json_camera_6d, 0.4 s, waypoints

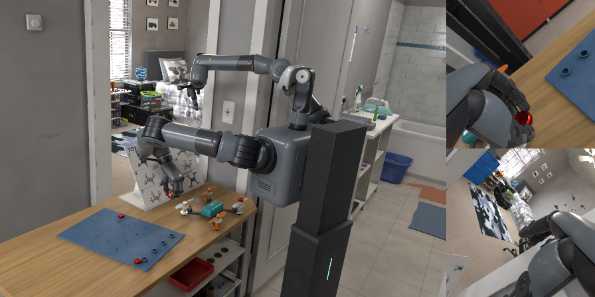R -139 -228 1746, 3 73 69, -26 -65 71, 96, tips 17 -13 122, 29 106 123, 6 107 125, -18 107 121. L -222 195 1557, -11 94 34, -82 -28 51, 18, tips 17 -29 123, 25 -63 125, 6 -63 124, -13 -42 57. Base. Camera 828, 8 -94 -32
{"right": {"position": [-0.139, -0.228, 1.746], "rotation": [-0.964, 0.204, -0.169, -0.263, -0.655, 0.708], "gripper": 0.096, "thumb": [0.017, -0.013, 0.122], "index": [0.029, 0.106, 0.123], "middle": [0.006, 0.107, 0.125], "ring": [-0.018, 0.107, 0.121]}, "left": {"position": [-0.222, 0.195, 1.557], "rotation": [-0.566, 0.217, -0.795, -0.816, -0.280, 0.505], "gripper": 0.018, "thumb": [0.017, -0.029, 0.123], "index": [0.025, -0.063, 0.125], "middle": [0.006, -0.063, 0.124], "ring": [-0.013, -0.042, 0.057]}, "base": [0.000, 0.000, 0.000]}

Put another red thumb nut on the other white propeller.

{"right": {"position": [-0.139, -0.228, 1.746], "rotation": [-0.964, 0.204, -0.169, -0.263, -0.655, 0.708], "gripper": 0.096, "thumb": [0.017, -0.013, 0.122], "index": [0.029, 0.106, 0.124], "middle": [0.006, 0.107, 0.125], "ring": [-0.018, 0.107, 0.121]}, "left": {"position": [-0.194, 0.188, 1.575], "rotation": [0.106, 0.350, -0.931, -0.988, -0.068, -0.137], "gripper": 0.003, "thumb": [0.018, -0.038, 0.121], "index": [0.025, -0.058, 0.123], "middle": [0.006, -0.060, 0.123], "ring": [-0.013, -0.042, 0.057]}, "base": [0.000, 0.000, 0.000]}
